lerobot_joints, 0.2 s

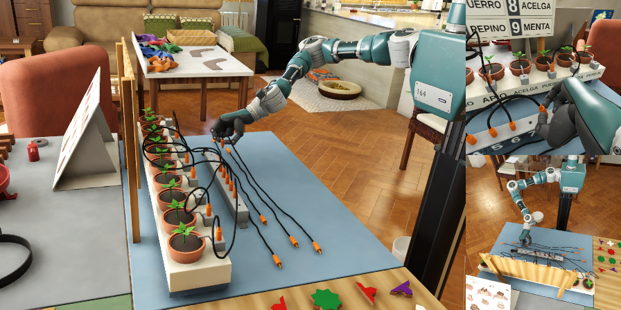R joints 65 66 -90 104 14 -44 127, 618 -270 902, 46 39 -80, 75 -65 11, 1, tips 17 35 106, 18 57 108, 7 45 63, -10 43 56, -22 42 51. Torso joints 715. Base. Camera 998 841 1414, -32 -85 -42, -94 33 5
{"j1.pos": 64.8, "j2.pos": 66.0, "j3.pos": -89.5, "j4.pos": 104.4, "j5.pos": 14.3, "j6.pos": -43.8, "j7.pos": 127.4, "grip.pos": 1, "thumb_x.pos": 17.3, "thumb_y.pos": 34.7, "thumb_z.pos": 106.0, "index_x.pos": 18.4, "index_y.pos": 57.4, "index_z.pos": 107.8, "middle_x.pos": 6.6, "middle_y.pos": 45.0, "middle_z.pos": 63.0, "ring_x.pos": -10.0, "ring_y.pos": 43.3, "ring_z.pos": 55.7, "little_x.pos": -22.0, "little_y.pos": 42.2, "little_z.pos": 51.0, "t1.pos": 715.0, "forward.pos": 0.0, "left.pos": 0.0, "turn_left.pos": 0.0}

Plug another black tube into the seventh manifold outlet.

{"j1.pos": 59.3, "j2.pos": 62.7, "j3.pos": -85.3, "j4.pos": 101.3, "j5.pos": 7.0, "j6.pos": -42.2, "j7.pos": 139.8, "grip.pos": 1, "thumb_x.pos": 18.7, "thumb_y.pos": 43.5, "thumb_z.pos": 101.2, "index_x.pos": 20.6, "index_y.pos": 49.0, "index_z.pos": 102.8, "middle_x.pos": 6.6, "middle_y.pos": 44.7, "middle_z.pos": 62.9, "ring_x.pos": -10.3, "ring_y.pos": 42.7, "ring_z.pos": 55.8, "little_x.pos": -21.4, "little_y.pos": 41.8, "little_z.pos": 51.1, "t1.pos": 715.0, "forward.pos": 0.0, "left.pos": 0.0, "turn_left.pos": 0.0}
